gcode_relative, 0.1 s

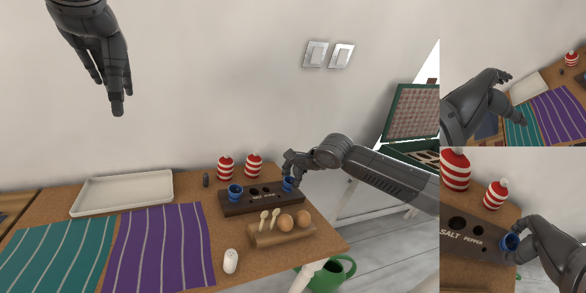R 550 -452 69, 0 0 -100, 97 -26 0, 40, tips 15 17 124, 24 72 126, 7 73 125, -10 43 56, -22 41 51. L 536 24 384, 0 0 -100, -100 0 0, 96, tips 15 12 123, 21 -106 124, 4 -106 125, -13 -107 122, -28 -104 102. Base. Head -19 19. Camera 188 -33 478, 80 -31 -51, -32 -94 7

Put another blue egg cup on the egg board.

T1 G91 G1 X0.2 Y0.1 Z-1.4 A0.0 B0.0 C0.0 S25.7
